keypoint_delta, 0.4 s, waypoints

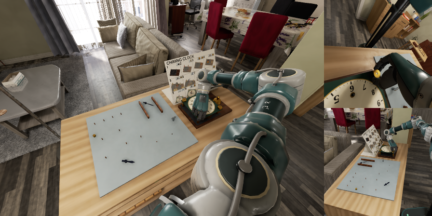R 218 559 452, 0 100 -1, -25 -1 -97, 23, tips 15 26 124, 24 63 126, 6 66 125, -10 41 66, -21 40 59. Base. Head -49 47. Camera 645, 0 73 68, 100 0 0

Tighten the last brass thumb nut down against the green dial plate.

R501500499500500478497501522t502523494i498488496m499489496r500500497l500500498 B500500500 E501500
